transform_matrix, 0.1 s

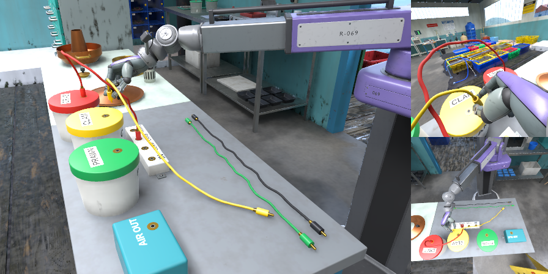R 716 -518 187, 62 35 -70, 48 -88 -1, 0, tips 13 38 122, 16 63 122, 7 32 69, -8 29 64, -17 31 56. Base. Camera 1045 359 521, -54 -70 -47, -80 61 0
matrix: 0.618 0.481 0.622 0.716 0.334 -0.877 0.346 -0.518 0.712 -0.007 -0.702 0.187; gripper: 0.000; thumb: 0.013 0.038 0.122; index: 0.016 0.063 0.122; middle: 0.007 0.032 0.069; ring: -0.008 0.029 0.064; little: -0.017 0.031 0.056
base: 0.000 0.000 0.000

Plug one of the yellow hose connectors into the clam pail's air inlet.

matrix: 0.579 0.482 0.657 0.725 0.282 -0.875 0.394 -0.513 0.765 -0.043 -0.643 0.184; thumb: 0.019 0.052 0.117; index: 0.018 0.050 0.119; ring: -0.009 0.029 0.062; little: -0.016 0.031 0.057
